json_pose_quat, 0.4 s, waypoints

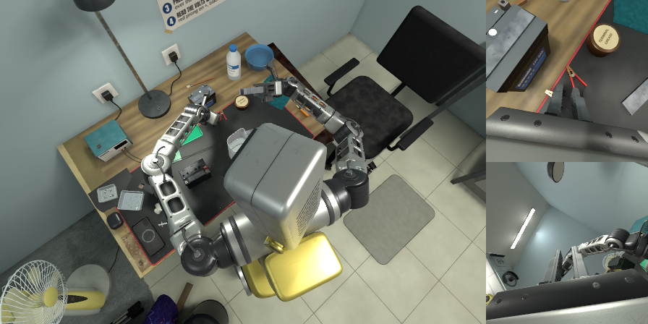R 494 -93 323, -2 93 37, 64 30 -71, 19. L 613 6 48, 30 -42 -85, -81 -58 0, 17. Base. Camera 26 120 1019, 31 -14 -94, -40 -92 0
{"right": {"position": [0.494, -0.093, 0.323], "rotation": [0.780, -0.523, -0.199, -0.279], "gripper": 0.019}, "left": {"position": [0.613, 0.006, 0.048], "rotation": [0.124, 0.857, -0.439, 0.240], "gripper": 0.017}, "base": [0.000, 0.000, 0.000]}

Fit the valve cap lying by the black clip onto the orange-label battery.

{"right": {"position": [0.493, -0.093, 0.323]}, "left": {"position": [0.619, 0.004, 0.021], "rotation": [0.124, 0.857, -0.439, 0.241]}}
